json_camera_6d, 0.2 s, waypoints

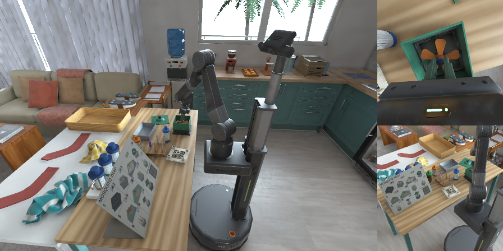R -52 -51 1482, -18 79 59, 33 -52 79, 16. Base. Camera 876, 0 -84 -55
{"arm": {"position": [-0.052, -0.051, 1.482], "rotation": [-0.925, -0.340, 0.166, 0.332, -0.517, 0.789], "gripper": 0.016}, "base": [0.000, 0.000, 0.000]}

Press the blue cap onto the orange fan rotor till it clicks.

{"arm": {"position": [-0.052, -0.041, 1.489], "rotation": [-0.926, -0.337, 0.170, 0.332, -0.514, 0.791], "gripper": 0.000}, "base": [0.000, 0.000, 0.000]}
